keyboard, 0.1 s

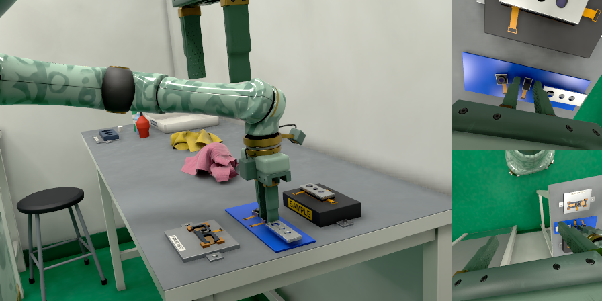R -14 30 521, 0 100 0, -42 0 91, 110. L 49 323 813, 0 100 0, 37 0 -93, 25. Camera 344, -2 23 97, 100 10 0

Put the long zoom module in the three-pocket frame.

L> x15
